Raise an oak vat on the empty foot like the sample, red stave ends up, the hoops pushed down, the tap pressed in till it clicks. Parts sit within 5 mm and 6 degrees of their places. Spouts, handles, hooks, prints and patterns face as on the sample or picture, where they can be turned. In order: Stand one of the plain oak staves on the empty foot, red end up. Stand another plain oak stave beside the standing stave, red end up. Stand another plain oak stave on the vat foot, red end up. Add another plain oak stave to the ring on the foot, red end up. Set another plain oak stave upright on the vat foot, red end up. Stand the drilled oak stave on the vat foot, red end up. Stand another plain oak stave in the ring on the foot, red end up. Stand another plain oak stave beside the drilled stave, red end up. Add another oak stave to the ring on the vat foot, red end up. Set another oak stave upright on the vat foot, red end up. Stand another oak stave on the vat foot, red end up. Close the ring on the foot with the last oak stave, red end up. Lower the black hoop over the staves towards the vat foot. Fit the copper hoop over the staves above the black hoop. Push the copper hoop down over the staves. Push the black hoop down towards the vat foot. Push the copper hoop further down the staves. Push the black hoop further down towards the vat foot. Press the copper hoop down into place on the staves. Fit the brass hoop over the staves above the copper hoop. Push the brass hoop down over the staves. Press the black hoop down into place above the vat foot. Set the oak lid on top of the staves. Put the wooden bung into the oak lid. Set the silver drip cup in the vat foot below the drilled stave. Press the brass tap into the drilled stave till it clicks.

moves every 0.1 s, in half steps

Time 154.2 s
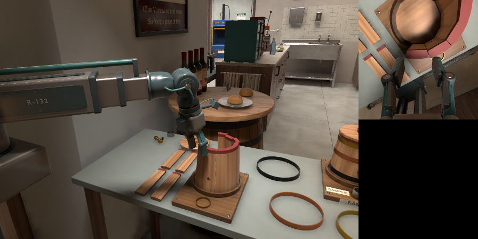C521 R514593427518598513556501417048e479538414

R500492500
R500480500
R496458508496496502500
R486434522490492506500
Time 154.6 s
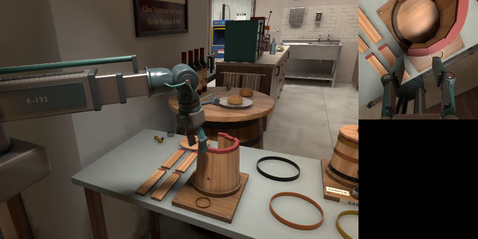C521 R514588428517598512557500418048e480535415

R470428550482486510500
R448446582476480514500
R436478602472474518500
R432510608470472520500
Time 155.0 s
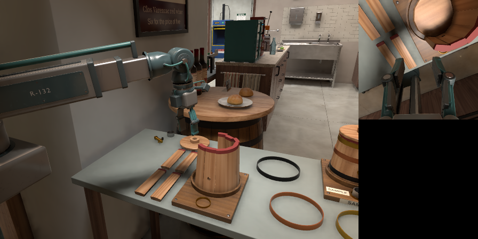C521 R505580441509600500567494426048e478527429

R440542594468472522496
R452572574470472524500
R466600552472472526500
R478624532472472528500
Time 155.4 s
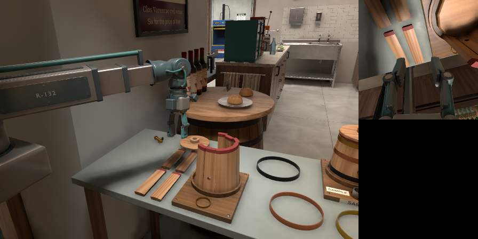C521 R497593453497598483579492439044e477535449

R486642520474474528500
R490650512474474530500
R492638510478476526500
R492612508482480522500
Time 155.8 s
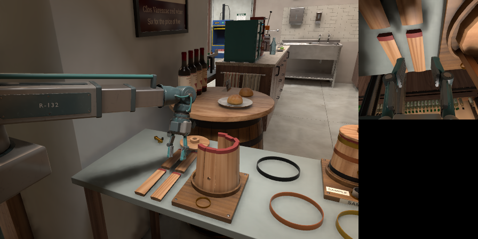C521 R496617455485593467588497452044e483558460

R494576506488486516500
R496540502
R500516500
hold
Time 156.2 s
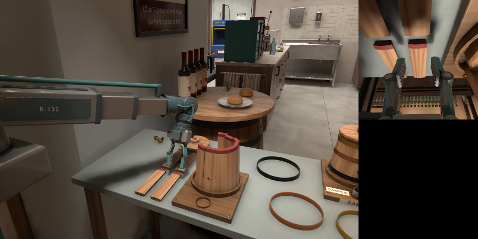C521 R495624456481591462590500456044e485568464

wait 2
R500506500
R500514500
R500530500
R500542500
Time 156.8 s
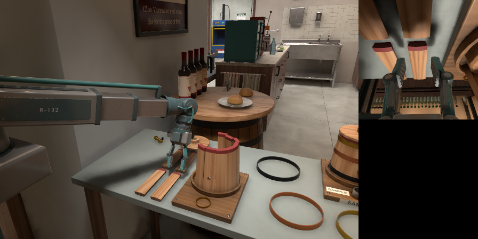C521 R495626456481591462590500456044e485569464

R500544500
R498538500
R498522500
R500510500
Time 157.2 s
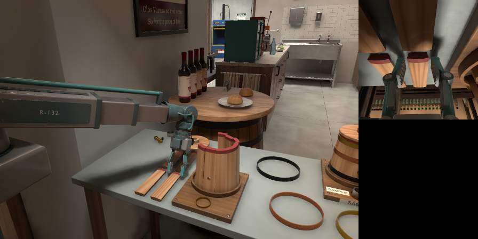C521 R495633456481591462590500456044e485575464

hold
R500502500500500500490
hold
hold
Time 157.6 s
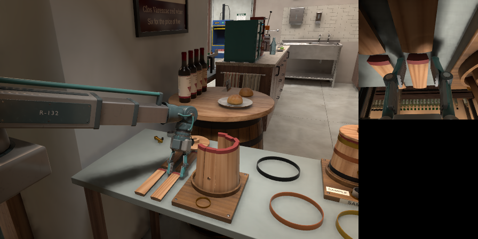C521 R495633456481591462590500456039e485575464

hold
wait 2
R500498500
R500486498
R498470496
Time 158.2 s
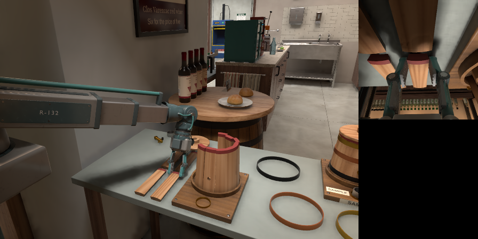C521 R495632456481591462590500456036e485575464

R494446488
R490428482
R486416472
R484414464
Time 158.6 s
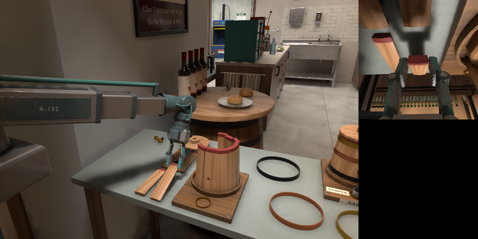C521 R493620452481591463590500456036e483566461

R478418456
R476424450
R474438450
R476450452
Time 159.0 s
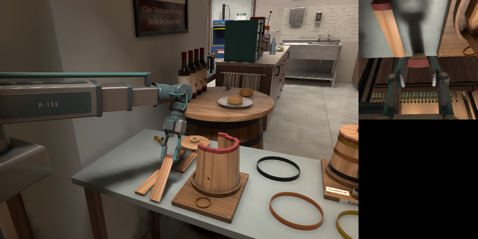C521 R489608444481591463590500456036e479555454

R480464460
R486474470
R492486482
R496492492
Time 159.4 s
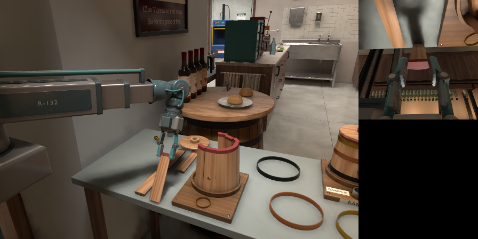C521 R487604440481591463590500456036e476550449

hold
R500498500498500500490
R500500500498500500490
R500500500500500500490
